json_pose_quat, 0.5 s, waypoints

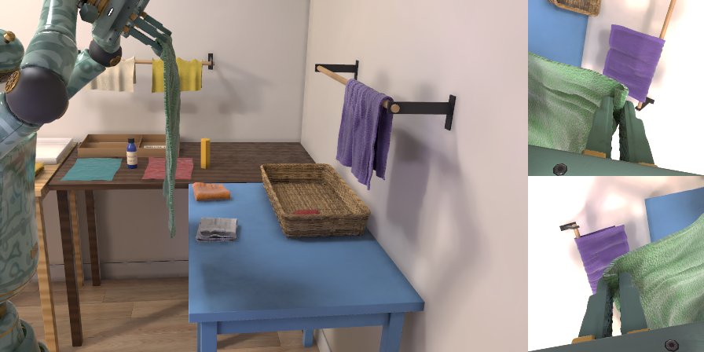R 489 -138 628, 85 0 -53, -53 0 -85, 9. L 491 98 626, 85 -1 -53, 53 -1 85, 8. Base. Camera 538 -1221 715, 15 93 -33, 99 -15 4
{"right": {"position": [0.489, -0.138, 0.628], "rotation": [0.344, -0.617, 0.620, -0.342], "gripper": 0.009}, "left": {"position": [0.491, 0.098, 0.626], "rotation": [0.345, 0.622, 0.614, 0.343], "gripper": 0.008}, "base": [0.000, 0.000, 0.000]}

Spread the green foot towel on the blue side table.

{"right": {"position": [0.493, -0.139, 0.588], "rotation": [0.332, -0.624, 0.627, -0.329], "gripper": 0.006}, "left": {"position": [0.495, 0.098, 0.585], "rotation": [0.332, 0.629, 0.621, 0.330], "gripper": 0.006}}
